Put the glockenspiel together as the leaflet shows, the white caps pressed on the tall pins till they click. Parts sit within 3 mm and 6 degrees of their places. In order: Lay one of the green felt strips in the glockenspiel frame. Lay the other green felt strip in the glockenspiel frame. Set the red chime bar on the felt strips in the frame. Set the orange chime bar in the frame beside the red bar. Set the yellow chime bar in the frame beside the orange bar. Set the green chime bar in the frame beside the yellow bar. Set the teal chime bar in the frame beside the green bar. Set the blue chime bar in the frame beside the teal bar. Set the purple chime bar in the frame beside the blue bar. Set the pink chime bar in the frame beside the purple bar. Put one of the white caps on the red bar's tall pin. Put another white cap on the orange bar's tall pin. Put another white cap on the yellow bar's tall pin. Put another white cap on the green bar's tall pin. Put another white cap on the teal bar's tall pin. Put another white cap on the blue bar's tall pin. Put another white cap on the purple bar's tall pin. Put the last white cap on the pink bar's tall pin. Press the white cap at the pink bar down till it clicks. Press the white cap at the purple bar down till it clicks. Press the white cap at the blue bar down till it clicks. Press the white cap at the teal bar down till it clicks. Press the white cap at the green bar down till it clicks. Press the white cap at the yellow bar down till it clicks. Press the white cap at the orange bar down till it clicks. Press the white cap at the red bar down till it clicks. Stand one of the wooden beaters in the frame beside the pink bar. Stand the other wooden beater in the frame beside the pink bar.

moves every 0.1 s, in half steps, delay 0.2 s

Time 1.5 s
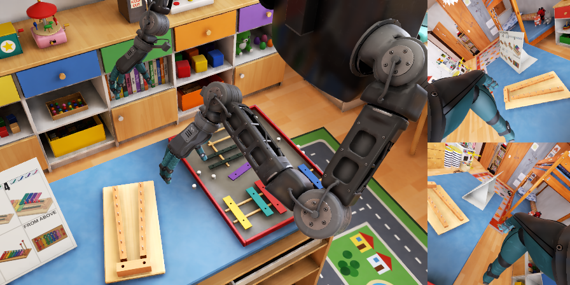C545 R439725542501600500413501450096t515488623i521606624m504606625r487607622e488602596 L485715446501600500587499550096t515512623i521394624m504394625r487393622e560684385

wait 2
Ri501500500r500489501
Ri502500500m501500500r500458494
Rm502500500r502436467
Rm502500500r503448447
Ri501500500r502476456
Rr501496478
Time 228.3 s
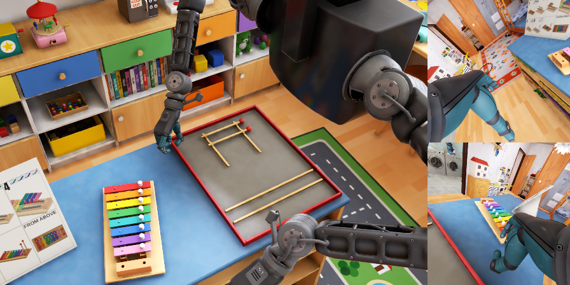C545 R473765509517596476437492423016t517526607i517570608m506544575r490540566e493658601 L521732361500600500586500550096t515512623i521394624m504394625r487393622e626653350

R541504532505538489500t501500500i501495500
R541506532505538491500t501502500i501495500m500500501
R539506532507538491500i500499500
R539506530507538491500t500502499i500496499m500500499r501500499
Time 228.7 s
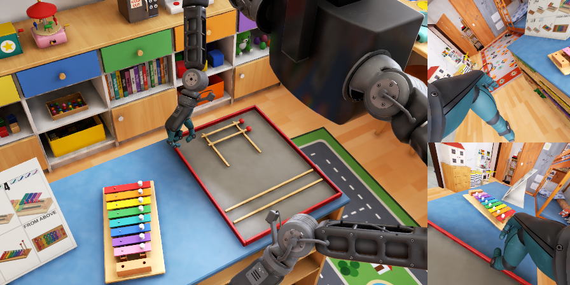C545 R483766517518595475416502445012t518527607i518566608m506544574r489540566e493653602 L521732361500600500586500550096t515512623i521394624m504394625r487393622e626653350

R538506529504538493500t500502500i500499500m500500501r501500500
R539506530504538493500t500502499i501497499m501500500r500500499
R539506530504538493500t500499500i500500501m500500501r500500501
R539506530502540494500t500500501
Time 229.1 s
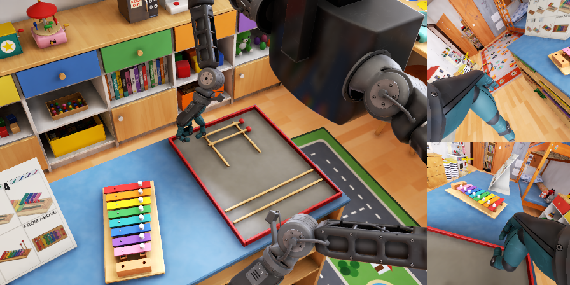C545 R491767523516595474405508470009t518530606i518564607m506543574r490540566e495653603 L521732361500600500586500550096t515512623i521394624m504394625r487393622e626653350

R538508529503540497500t500500501
R538506527503540497500
R538506527503540497500
R538508529502540499500
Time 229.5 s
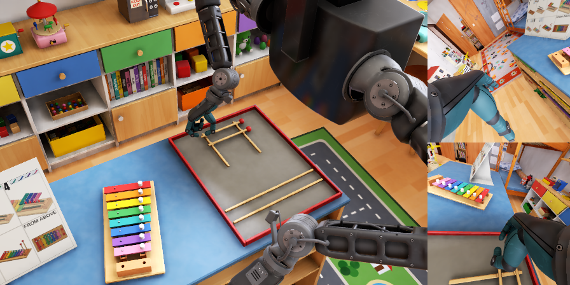C545 R498768529512595472401512499009t518530607i518564608m506543574r490540566e498657604 L521732361500600500586500550096t515512623i521394624m504394625r487393622e626653350

R538508527504540501500
R538508527504538501500
R537508525504538501500
R536508527503540503500
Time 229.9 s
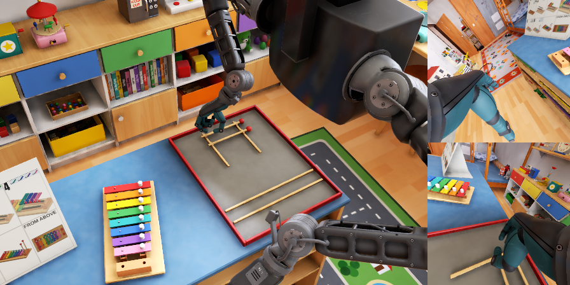C545 R505770534505596472404512524009t518530607i518564608m506543574r490540567e502661605 L521732361500600500586500550096t515512623i521394624m504394625r487393622e626653350

R537508525505540505500
R538508527505540505500
R537508525506538508500
R537508525508538508500
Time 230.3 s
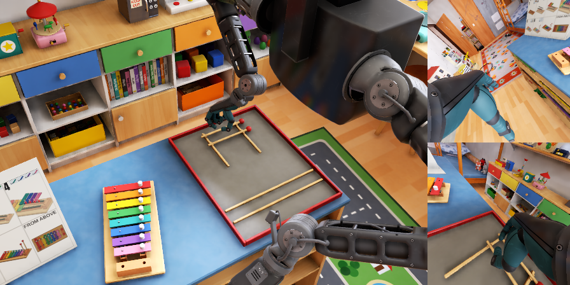C545 R513771540493597475416508553009t518530607i518564608m506543574r490540567e511670605 L521732361500600500586500550096t515512623i521394624m504394625r487393622e626653350

R539508523507538510500
R539508525509538513500
R537508525510536515500
R537512523510534515500
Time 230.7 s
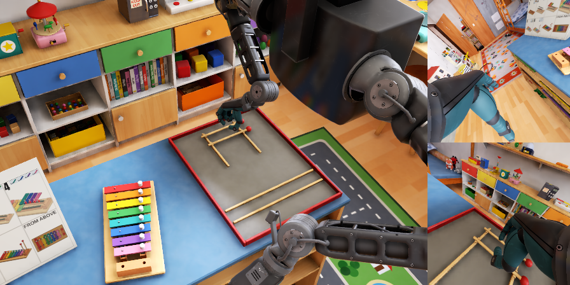C545 R519773545482597482431501572009t518530607i518564608m506543574r490540567e519676605 L521732361500600500586500550096t515512623i521394624m504394625r487393622e626653350

R534522520510532515500
R528536518511528513500e569540476
R520546512508518508500e565534477
R510548507505508504500
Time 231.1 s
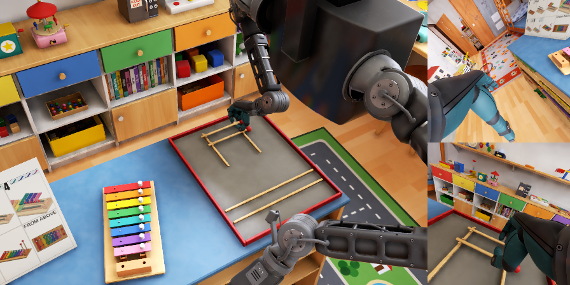C545 R526776550469595495450488586009t518530607i518564608m506543574r490540567e532684602 L521732361500600500586500550096t515512623i521394624m504394625r487393622e626653350

R503532503
hold
hold
hold
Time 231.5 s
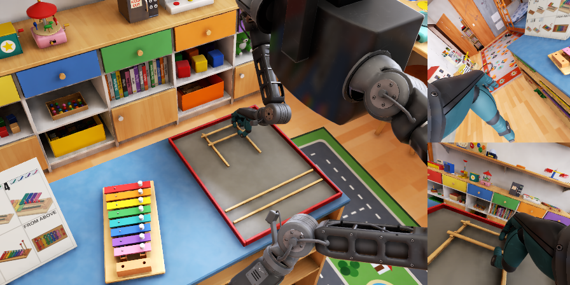C545 R528784552466594500456484588009t518530607i518564608m506543574r490540567e541690598 L521732361500600500586500550096t515512623i521394624m504394625r487393622e626653350

hold
R498500499
hold
R498500499
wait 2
R500502500
R498506499499502502500
R498510499
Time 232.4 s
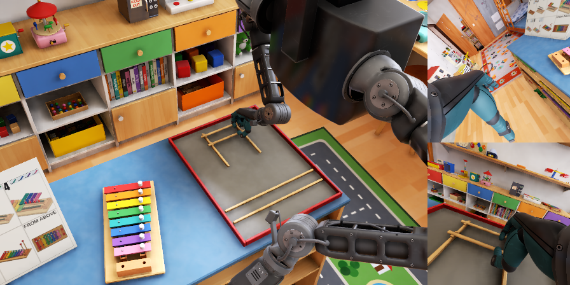C545 R528784552466594500456484588009t518530607i518564608m506543574r490540567e541690598 L521732361500600500586500550096t515512623i521394624m504394625r487393622e626653350

R498512499500502500500
R500512500
R500512500
R500512500
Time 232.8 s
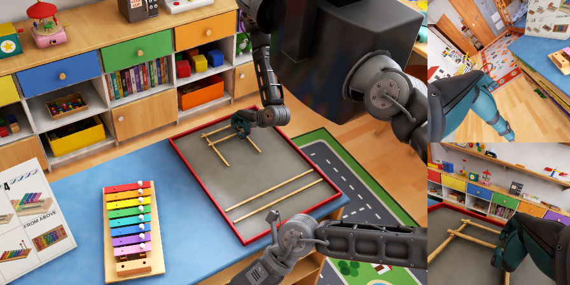C545 R527786552466594501457484589009t518530607i518564608m506543574r490540567e542691597 L521732361500600500586500550096t515512623i521394624m504394625r487393622e626653350

R500512500
R500512500
R502510501
R502508501
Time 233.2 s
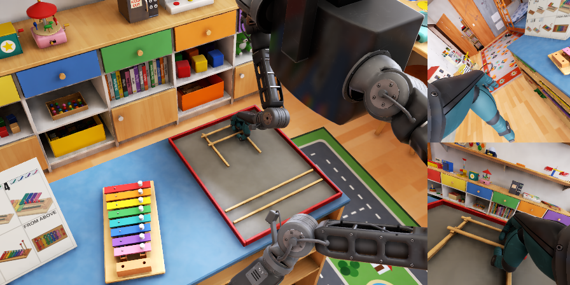C545 R527788552466594501457484589009t518530607i518564608m506543574r490540567e542692596 L521732361500600500586500550096t515512623i521394624m504394625r487393622e626653350

R500508500
R498508499
R500500500
hold
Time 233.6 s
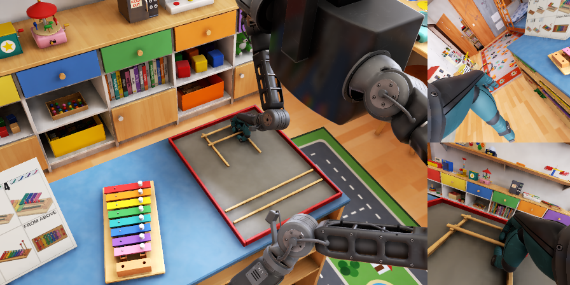C545 R527790552466594501457484589008t518530606i518564608m506544573r490540567e543693595 L521732361500600500586500550096t515512623i521394624m504394625r487393622e626653350

Rm500500501
hold
Rm500500501
hold
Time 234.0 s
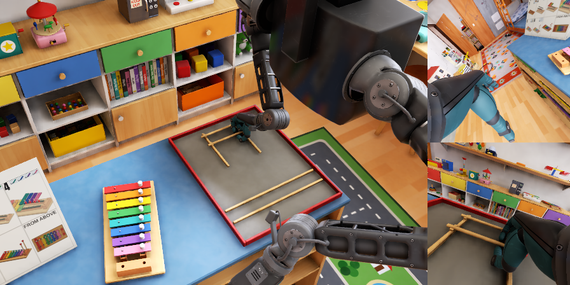C545 R527790552466594501457484589009t518530607i518564608m506543574r490540567e543693595 L521732361500600500586500550096t515512623i521394624m504394625r487393622e626653350

Rt500505500i501495500
hold
R498500501i501494500
Ri500494500
Rt500497500i500495500
